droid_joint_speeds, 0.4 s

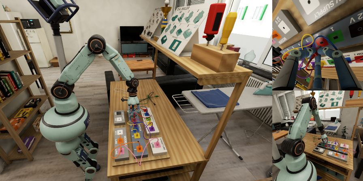R joints -2 33 111 -32 36 -1, 459 -64 922, 0 -31 -95, 87 47 -15, 6, tips 0 -13 145, 7 4 144, -10 7 145. Torso joints 316. Base. Camera 350 -820 1580, 14 85 -50, 99 -16 0

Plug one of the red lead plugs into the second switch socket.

[0.01, 0.04, 0.01, -0.02, -0.06, 0.03, 1.00, 0.000, 0.000, 0.000, 0.000, 0.000, 0.000, 0.000, 0.000, 0.000, 0.000, 0.000, 0.000, 0.000]
